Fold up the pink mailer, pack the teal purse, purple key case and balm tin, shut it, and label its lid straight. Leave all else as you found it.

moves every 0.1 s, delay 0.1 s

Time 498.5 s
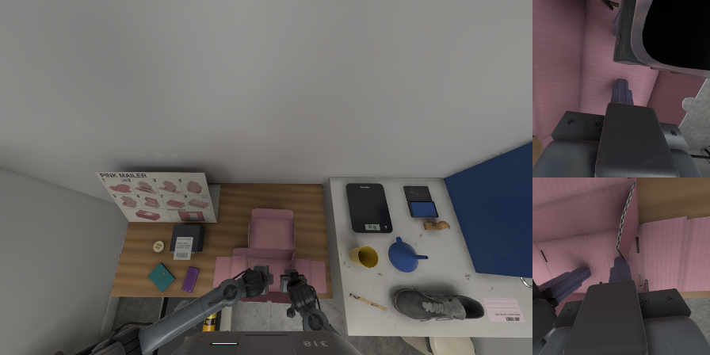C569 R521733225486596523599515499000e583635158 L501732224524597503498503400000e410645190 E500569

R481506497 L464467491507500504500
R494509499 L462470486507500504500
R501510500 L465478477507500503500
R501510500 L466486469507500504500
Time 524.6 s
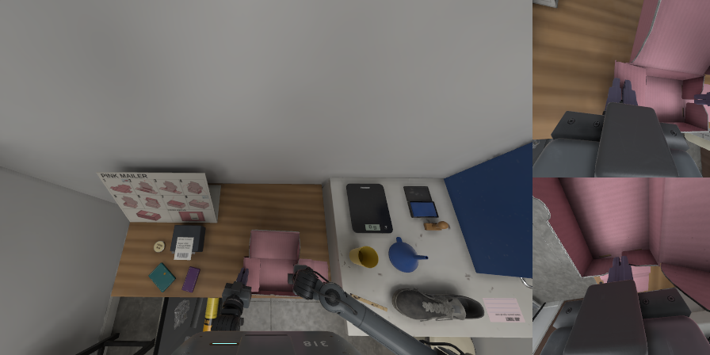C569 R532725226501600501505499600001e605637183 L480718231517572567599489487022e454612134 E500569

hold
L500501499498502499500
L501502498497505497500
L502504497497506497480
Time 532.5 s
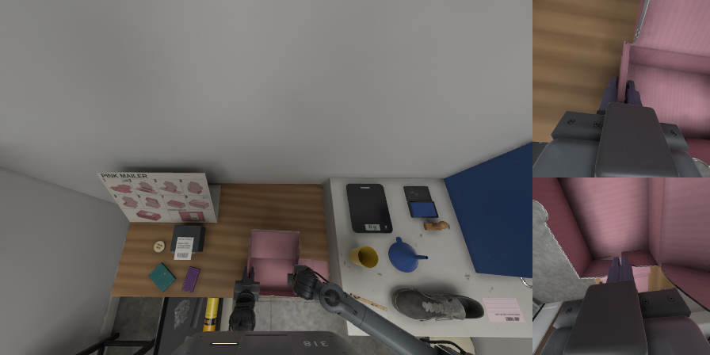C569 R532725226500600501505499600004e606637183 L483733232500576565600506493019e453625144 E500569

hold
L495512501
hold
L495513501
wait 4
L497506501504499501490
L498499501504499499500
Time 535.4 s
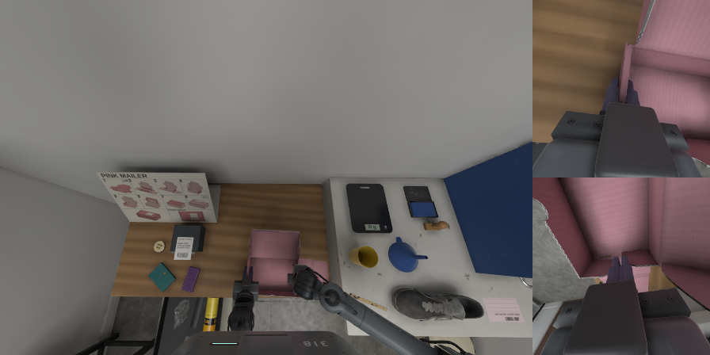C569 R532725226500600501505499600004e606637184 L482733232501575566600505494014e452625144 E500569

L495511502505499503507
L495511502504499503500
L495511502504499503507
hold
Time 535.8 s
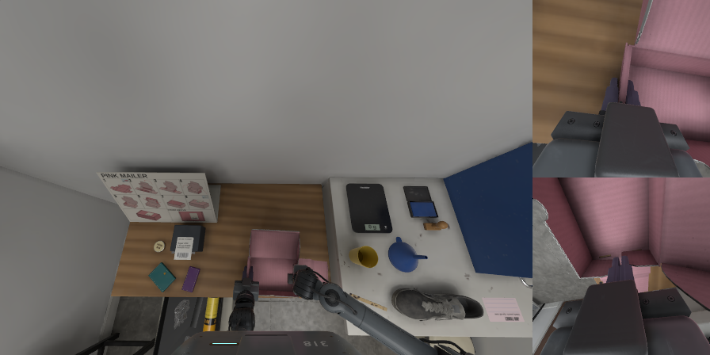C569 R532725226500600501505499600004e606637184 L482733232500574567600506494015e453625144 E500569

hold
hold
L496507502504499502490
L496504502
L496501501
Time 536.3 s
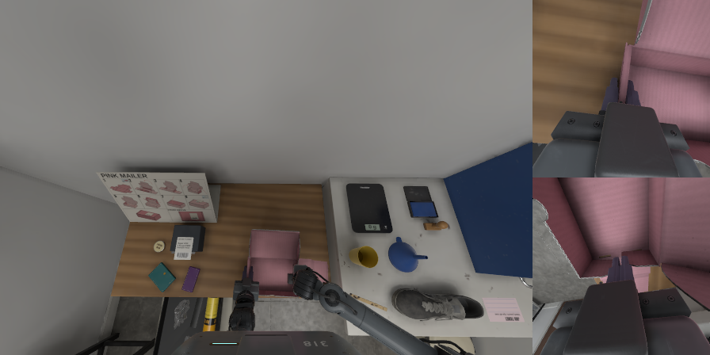C569 R532725226500600501505499600004e606637184 L482733232500574567600506494015e453625144 E500569

L496498501
hold
hold
hold
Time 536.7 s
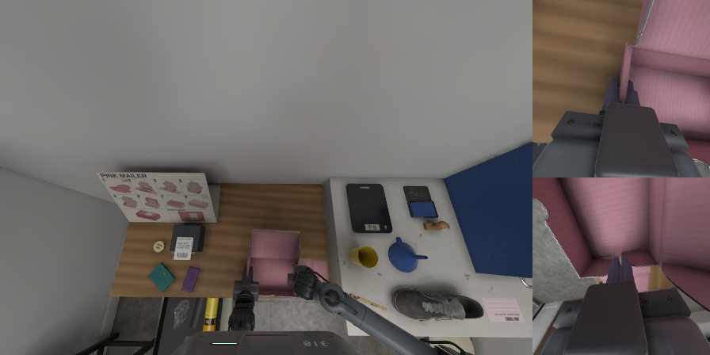C569 R533725226500600501505499600004e606637183 L482732232500574567600505494014e452625144 E500569

hold
L495502501
L495504502
L495506502
L495507502
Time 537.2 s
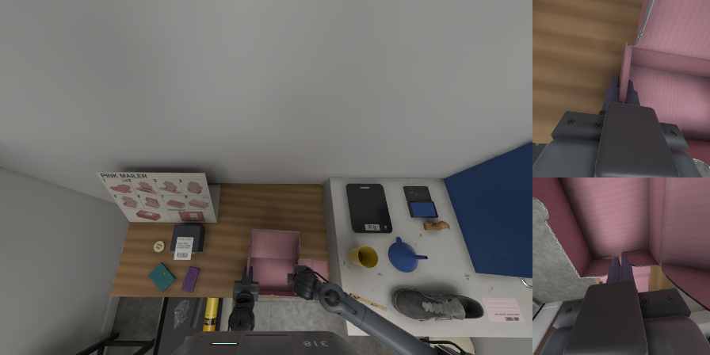C569 R532725226500600501505499600004e606637183 L482733232501574567600505494014e452625144 E500569

L494510502
L494512502
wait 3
L494513502504500504507
hold
hold
L493514502
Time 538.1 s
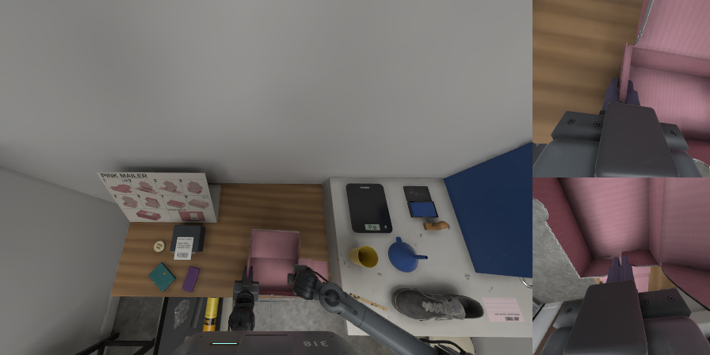C569 R532725226500600501505499600004e606637184 L482733232500574567600505494014e453625144 E500569

hold
L494513502504499502507
hold
hold
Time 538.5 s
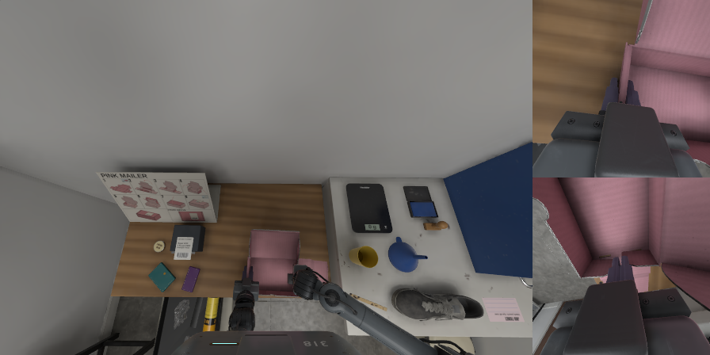C569 R532725226500600501505499600004e606637184 L482733232500575567600506494015e453625144 E500569

L494509502504499503490
L495505502
L495502502504499503500
L496498502504499504500
L495497502505499506500
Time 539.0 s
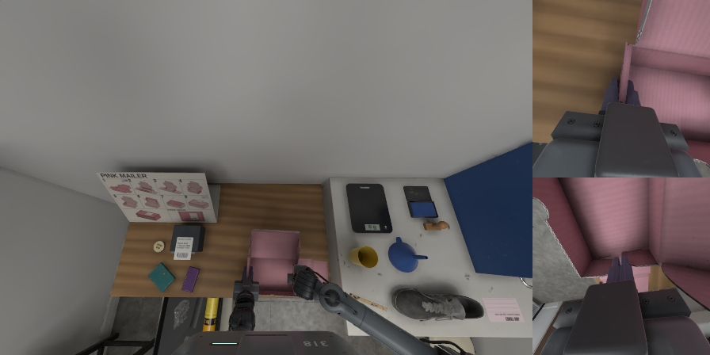C569 R532725226500600501505499600004e606637183 L482733232499575566600506494014e453625144 E500569

L495498502505499507500
L494500502505499508500
L494500502505499509500e504505506
L494501502505499508500
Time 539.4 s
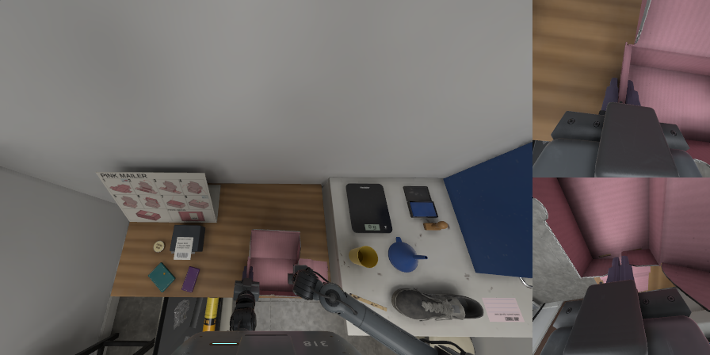C569 R533725226500600501505499600004e606637183 L482732232497575567599511493015e453625144 E500569

hold
L495503502
L494505502e502507507
L494506502e502508508
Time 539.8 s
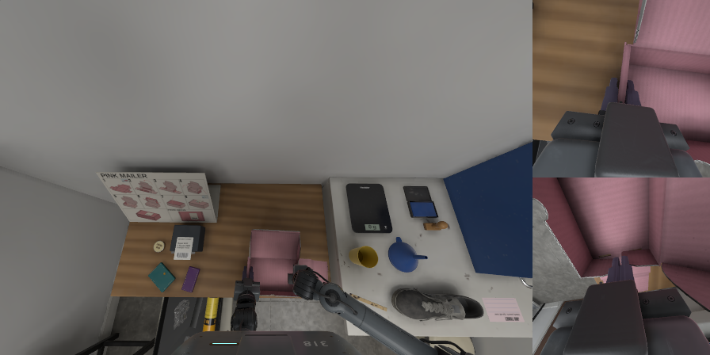C569 R533725226500600501505499600004e606637183 L482732232496574567599512493016e452626145 E500569

L494506502
L494507502
L494509503
hold
hold
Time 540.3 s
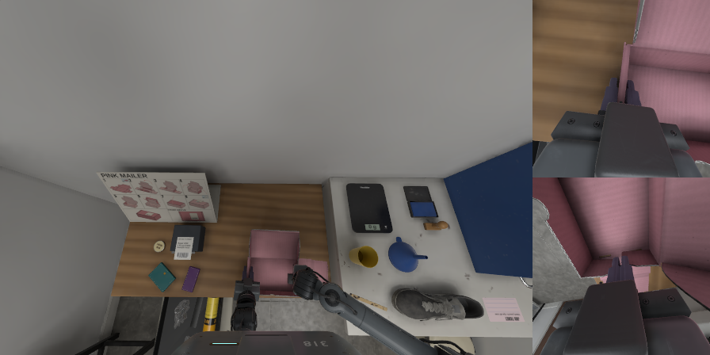C569 R532725226500600501505499600004e606637184 L482733232496574567599512493016e451626145 E500569

hold
L493510503504498505508
L493511503
hold
L493512503
L493513503504498504508
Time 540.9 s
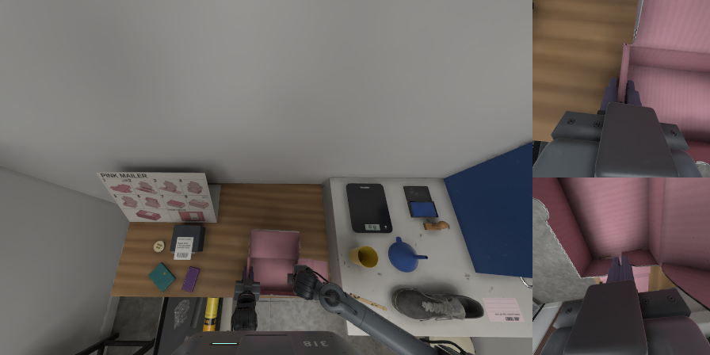C569 R532725226500600501505499600004e606637184 L481733232495574567599514492018e452627145 E500569

hold
L493513503
hold
hold
R501507498 L495506502504498500512
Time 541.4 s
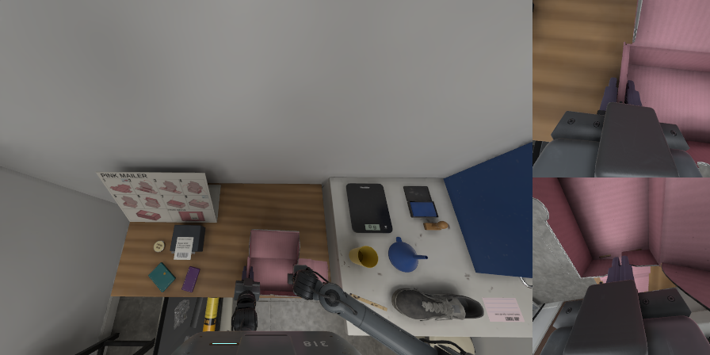C569 R532725226500600501505499600004e606637184 L481733232495574567599514492018e452627145 E500569

R501505498 L497500502504498498500
R501504498 L498498502
R501503498 L498499502504499499500
L500499501503500498500
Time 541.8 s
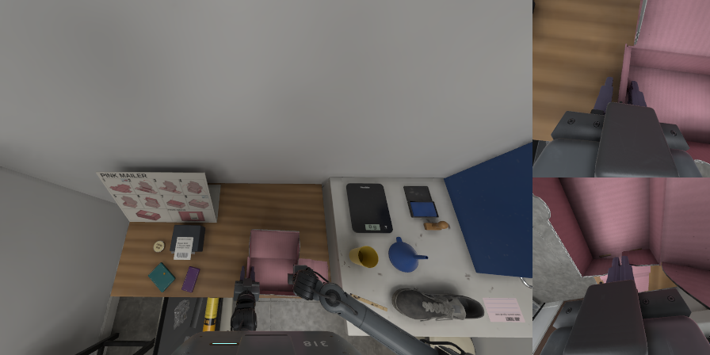C569 R533724226500600501505499600004e606637183 L481732232495573568599512494030e451626145 E500569

L502498500501500497500
L503496499501500496500
L504496499501500496500
L504496499500500496500
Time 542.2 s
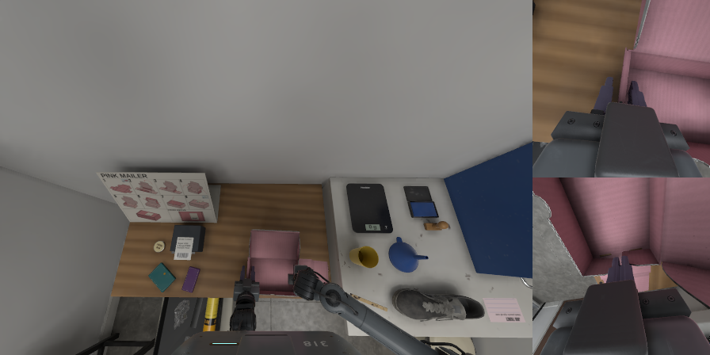C569 R533724225501600501505499600004e606637183 L482730232499572569600507495030e450625144 E500569

L504496500500500496500
L502498499
hold
hold
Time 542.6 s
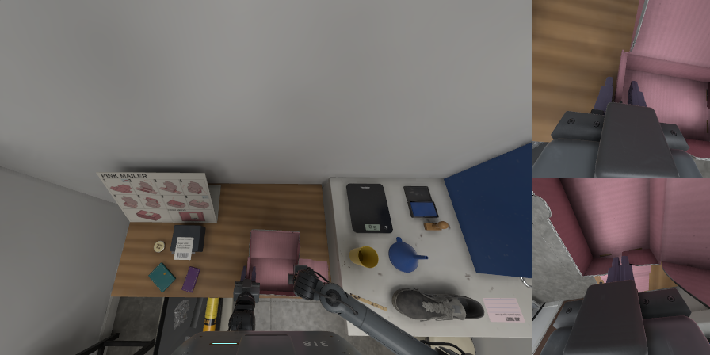C569 R533724225501600501505499600004e605637183 L483729232502572569600503495030e449625143 E500569

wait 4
L500501499
hold
hold
L498503499500500503470
L496505499500500505500
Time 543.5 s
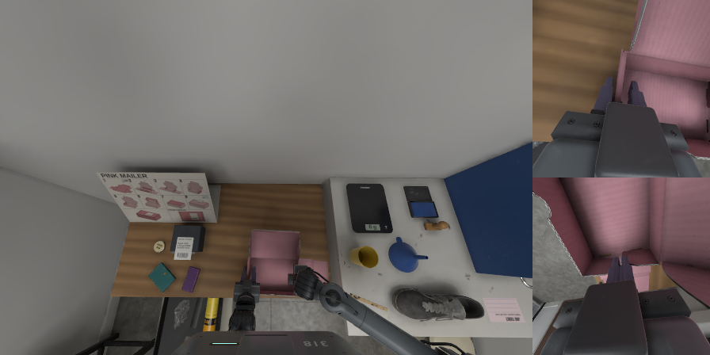C569 R533724225501600501505499600004e606637183 L483729232501572569600504495030e450625143 E500569

L496506500500500505500
L495506500500500505500
hold
L499503499500500502500
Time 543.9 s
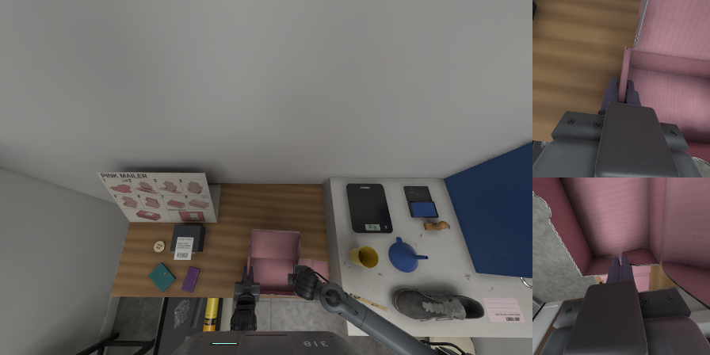C569 R533724225500600501505499600004e606637183 L482731232497572570599510495015e451626144 E500569

hold
R501501498
R504489498 L499504499499499499500
R507477498499501500520 L500505499499500496500
R508479499500507500500 L500505499499500497500
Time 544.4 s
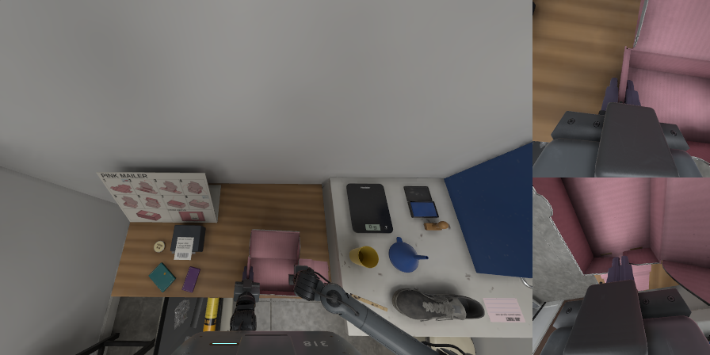C569 R534721225500600500505500600004e606635179 L482731232499572569600506495014e449626144 E500569

R508487500500513500500 L498505499
R508491501500515500500 L493505499
R507493500500516500500 L488505500
R507495501501516500500 L483505500500500502500
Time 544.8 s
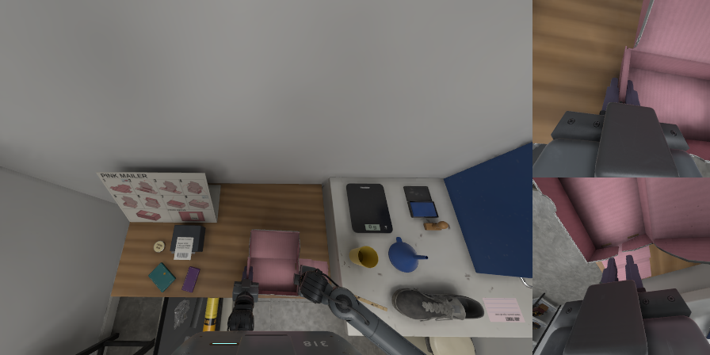C569 R538715225500600500524500597024e606633172 L481731232501572569600503495013e447625144 E500569

R508497501501516500500 L482505499
R510498501500517500500 L483504499
R510500500500518500500 L484504499
R511502499500518500500 L484504499
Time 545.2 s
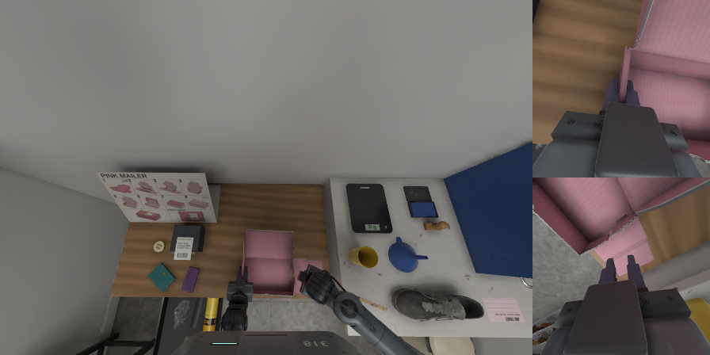C569 R541713225500600500548500588024e604630166 L475731233501572569600503494014e444625143 E500569

R513503500500517500500 L485504500
R511504500501516500500 L484504499
R509504500501515500500 L484504499
R510505500500516500500 L484504499
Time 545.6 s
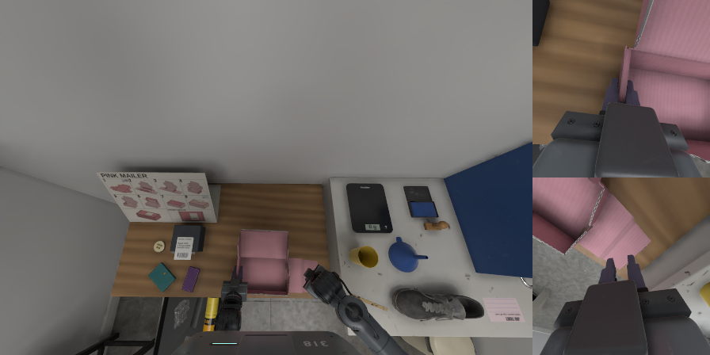C569 R547715225500600501569499572024e601628159 L470731233501572569600503494014e440625142 E500569

R509507499500516500500 L484503499
R508508499500517500500 L483503499
R508508500501518500500 L485504500
R508509500501518500500 L489505500
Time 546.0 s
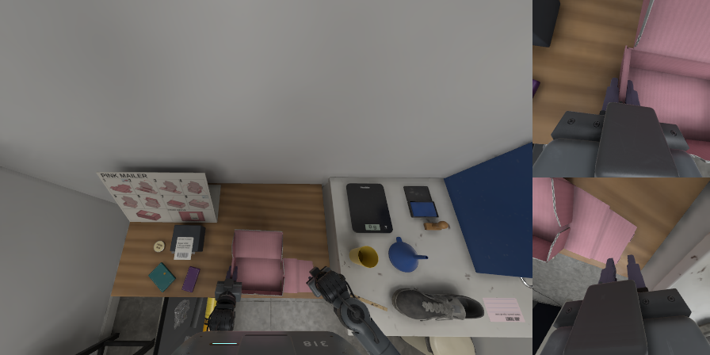C569 R551718225500600501585499552024e594627153 L464731233502572569600503494013e437624142 E500569

R508510500500518500500 L494507499
R507510500500518500500 L495509499
R507510499500517500500 L495511499
R507510500501517500500
